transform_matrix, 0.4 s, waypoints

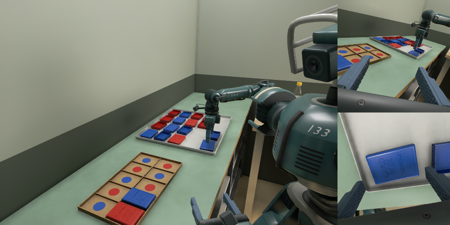R 190 -462 71, 0 0 -100, -49 -87 0, 103. L 382 46 142, 0 -100 0, -100 0 0, 80. Base. Camera 566 461 549, -16 -93 -34, -98 17 0
right matrix: 0.869 -0.495 0.001 0.190 -0.495 -0.869 -0.002 -0.462 0.002 0.002 -1.000 0.071; gripper: 0.103
left matrix: 0.002 -1.000 -0.004 0.382 0.001 0.004 -1.000 0.046 1.000 0.002 0.001 0.142; gripper: 0.080
base: 0.000 0.000 0.000

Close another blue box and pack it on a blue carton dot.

right matrix: 0.873 -0.487 0.000 0.195 -0.487 -0.873 -0.001 -0.467 0.000 0.001 -1.000 0.023; gripper: 0.110
